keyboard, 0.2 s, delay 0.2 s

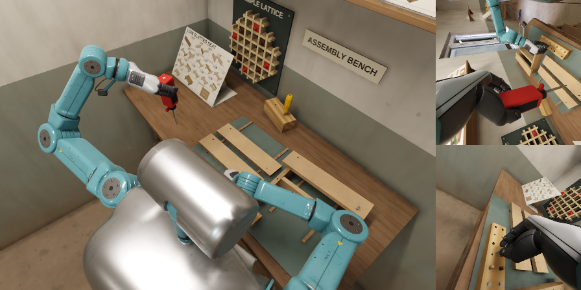R 46 848 488, 0 100 0, -26 0 96, 0, tips 15 38 124, 24 52 126, 6 52 125. L -168 508 669, 45 62 65, -82 0 57, 36, tips 16 -21 124, 23 -72 126, 7 -71 125. Base. Camera 959, 0 77 64, 100 0 0

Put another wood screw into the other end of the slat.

R> d34 r27 w18 L> x15
